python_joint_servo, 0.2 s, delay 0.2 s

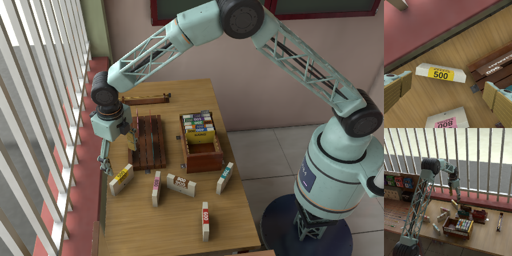R joints 2 46 81 0 55 36, 926 -27 150, -3 -1 -100, -60 -80 2, 133. Torso joints 91. Base. Camera 798 876 1156, -12 -71 -69, -99 14 2
arm.servo_j([0.028, 0.809, 1.405, -0.008, 0.952, 0.620])
arm.gripper.move(0.133)
torso.move(0.091)
base.move(0.000, 0.000, 0.000)

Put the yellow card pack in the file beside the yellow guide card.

arm.servo_j([0.023, 0.861, 1.413, 0.002, 0.867, 0.658])
